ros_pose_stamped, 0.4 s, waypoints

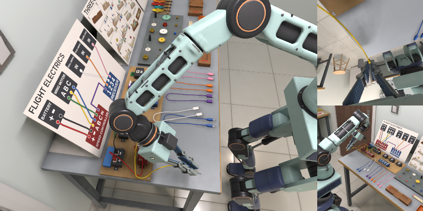R 417 227 97, -68 12 -72, -16 -99 -1, 8. Base. Camera 478 473 764, 8 -57 -82, -99 -13 -1
pose: {position: {x: 0.4175, y: 0.2274, z: 0.0969}, orientation: {x: -0.925, y: 0.073, z: 0.372, w: 0.037}}
gripper: {position: 0.0079}
base: {forward: 0.0000, left: 0.0000, turn_left: 0.000}

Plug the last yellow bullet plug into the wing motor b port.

pose: {position: {x: 0.5022, y: 0.1713, z: 0.1535}, orientation: {x: -0.989, y: 0.051, z: 0.141, w: 0.021}}
gripper: {position: 0.0000}
base: {forward: 0.0001, left: 0.0000, turn_left: 0.000}
